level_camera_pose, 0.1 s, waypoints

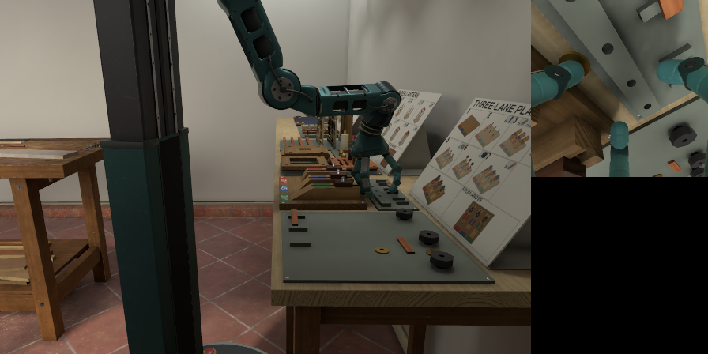R 287 297 933, 12 97 -23, 46 -26 -85, 70, tips 0 -42 151, 38 22 151, -38 22 151. Base. Camera 321, 0 26 96, 100 1 0
R572574483512597477546474415070t500500500i500500500m500500500 B500500500

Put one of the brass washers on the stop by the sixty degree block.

R572575484512597478546475415069t500499500
